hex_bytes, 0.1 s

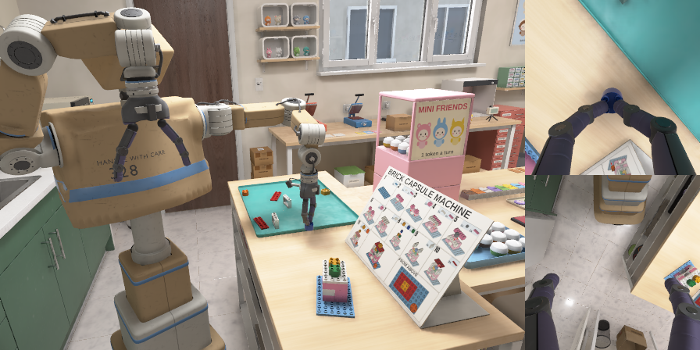R -238 210 689, 0 100 0, 80 0 60, 126, tips 0 -74 146, 0 74 147. L 140 551 1088, 0 100 0, 48 0 88, 6, tips 0 10 146, 0 -13 147. Base. Camera 629, -1 33 94, 100 4 0

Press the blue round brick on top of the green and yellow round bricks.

80080080080080080000080080080080080080078274A7CB7FE8007B4FFF800800800800800800800800800
